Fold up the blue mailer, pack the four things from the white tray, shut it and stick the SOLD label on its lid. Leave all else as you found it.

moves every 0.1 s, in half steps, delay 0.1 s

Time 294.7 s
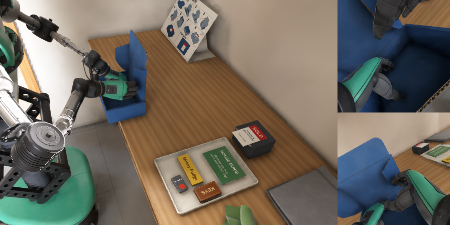C544 R463665464521547586597500476057t515510624i521580625m504583625r487584622l473586609e427626345 L452698483501600500401501485082t516501625i521404626m504403624r487403621l472403606e362646534

R522502528500510500500i500501501
R509502508500502500500i501503501
R499502484500486500500i500504501
R491502465500472500500i500504500
R486502456500466500500i500504500
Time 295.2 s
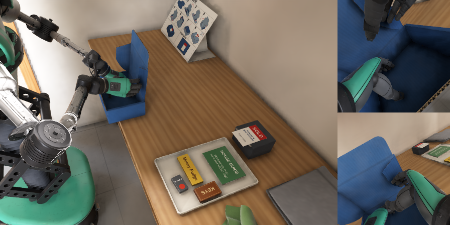C544 R466665466520547586597499477057t515510624i521580626m504584625r487584622l473586609e429629350 L453698483501600500401501485082t516501624i521404626m504403624r487403621l472403606e362646534

R485500454498466501500i500504499
R487502449499470503500
R494502445501474502500i500503500
R506502437500484500500i500502500
R515502436i499500500
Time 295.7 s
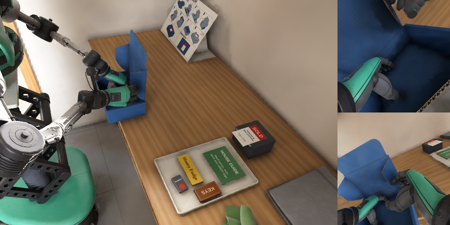C544 R461665452497547588600500504059t515510624i521585625m504584625r487584622l473586609e422614334 L453698483501600500401501485082t516501624i521404626m504403624r487403621l472403606e362646535

R511502463i500498500
R507500489
Ri500499500
hold
hold
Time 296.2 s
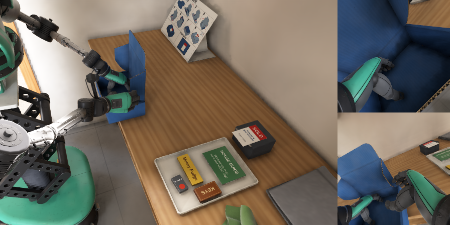C544 R463665445496547588600500505059t515510624i521583625m504584625r487584622l473586609e417608329 L453698483501600500401501485082t516501624i521404626m504403624r487403621l472403606e362646535

hold
hold
R501500502
hold
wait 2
R507496489492488494500 L488516502500496506500
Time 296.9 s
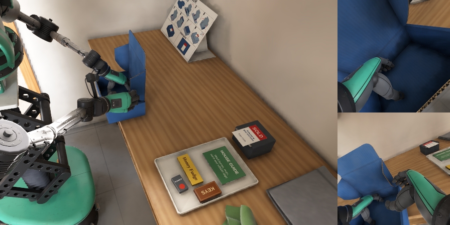C544 R462665445496547588600500505059t515510624i521583625m504584625r487584622l473586609e417608329 L453698483501600500401501485082t516501624i521404626m504403624r487403621l472403606e362646534

R511490477485474488500 L489496497500492506500
R514488472484470484500 L501488485501486504500
R510486472484470484500 L516486472501480502500t500501500i500499500
R509486470482472485500 L522490465500478500500
R509488470482472485500 L524494465500480500500
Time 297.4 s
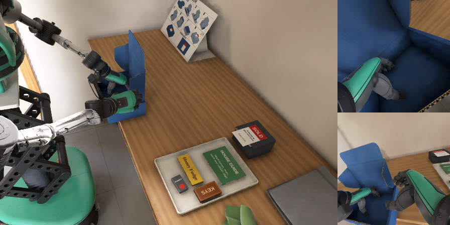C544 R464663438483559579595490529059t515510624i521583625m504584625r487584622l473586609e415601327 L454696479498600500404498472083t515502625i521404626m504404626r487403621l472403606e365647530

R510488472482470485500 L534498474500484500500e537500460
R508486474484470484500 L542500488500486500500i500501500e537492467
R510486473484472484500 L552500506m500499500
R511486469482472483500 L558502521
R517486456476478485500 L559500527
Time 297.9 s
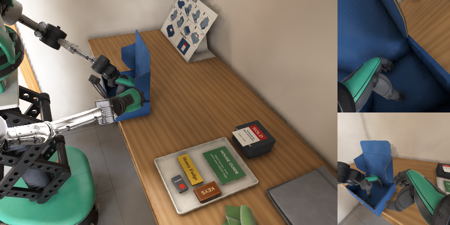C544 R467660430474574562582483555059t515510624i521583625m504584625r487584622l473586609e413596325 L465696476498600500408498461084t515503625i521404626m504404626r487403621l472403606e374647520

R523486444472488486500 L559500527
R530486433473502488500e480460492 L561500526e516488491
R537486427474516492500e478452490 L559500525e536478482
R535490427473524494500 L559500525e537472479
R538486430475526494500 L554494524e533472479
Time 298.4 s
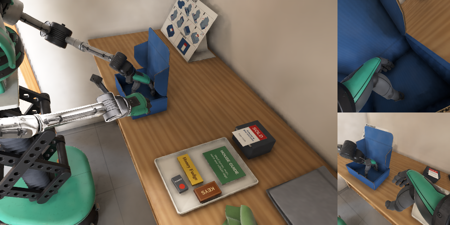C544 R475657412482589541580490559059t515510624i521583625m504584625r487584622l473586609e409588323 L481696483498600500408498461084t515503625i521404626m504404626r487403621l472403606e383642516

R536492431475526494500 L518478509e512488498
R537490429475528494500 L483450493e492498521
R537490429475528494500 L466426486e487498532
R538490430475528494500 L461410485
R538492430475526494500 L449414485
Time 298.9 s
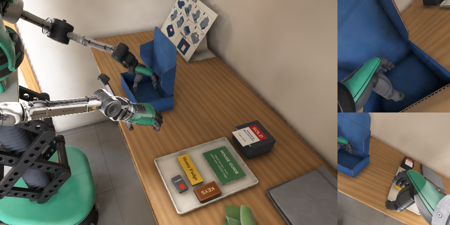C544 R485654391495598521593497538059t515510624i521583625m504584625r487584622l473586609e404577323 L482683483499600500408499461084t515503625i521404626m504403626r487403621l472403606e386638517

R537492433477524495500 L435426488502500499500
R522494459486516496500 L427442516503502497500
L428456549503506495500
R498500501 L432468573502508493500e432494580
R499500503498500501500 L435474583503508491500e421488581
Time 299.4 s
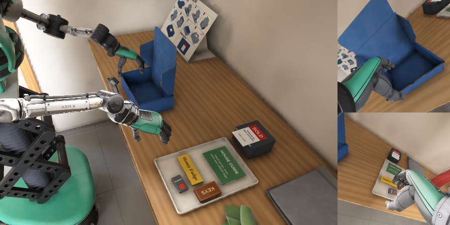C544 R492653379500600509597498524059t515510624i521583625m504584625r487584622l473586609e404574323 L464666488503600501407504464084t515503625i521404626m504403626r487403621l472403606e377639529

L438478586503506491500e413482575
L442480587504508492500
L447482589504510492500
L453486594502510493500
L459490598501510496500
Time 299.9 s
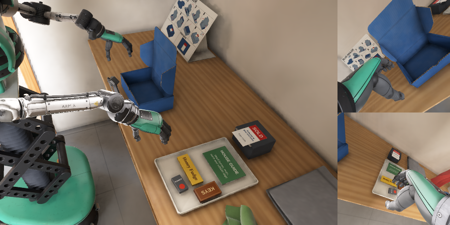C544 R492653380500600508597498524059t515510624i521583625m504584625r487584622l473586609e404574323 L450660512513599504405514472084t515503625i521404626m504403626r487403621l472403606e353633549

L463492599501510496500
L466492600501510496500
L466492600501510496500
L465492598503510495500
L465494598503510495500
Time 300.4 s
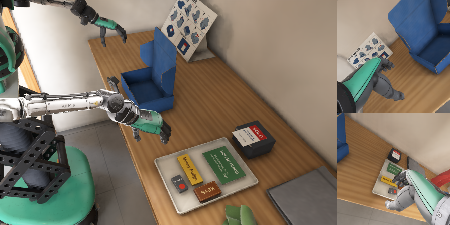C544 R492653380500600508597498524059t515510624i521583625m504584625r487584622l473586609e404574323 L440658539518598504403518481084t515503625i521404626m504403626r487403621l472403606e329618560

L464494601501510496500
L464494601501510496500
L466492600500510494500
L468494593500510494500
L482494559
